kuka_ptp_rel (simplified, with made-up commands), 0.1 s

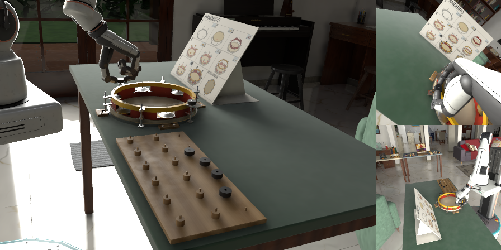R joints -27 8 141 -93 25 112, 493 146 55, 0 0 -100, 98 -19 0, 7, tips 24 45 154, 25 86 156, 9 61 100, -14 57 89, -30 56 80. Torso joints 489. Base. Camera -146 -936 426, 61 69 -38, 76 -64 6

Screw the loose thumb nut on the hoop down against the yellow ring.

PTP_REL {A1 -2.64, A2 2.00, A3 -2.91, A4 6.89, A5 8.14, A6 -0.77}
GRIP(0.0)
SET_index({index_x 0.0, index_y -1.2, index_z -0.9})
SET_ring({ring_x 0.0, ring_y 0.0, ring_z -0.9})
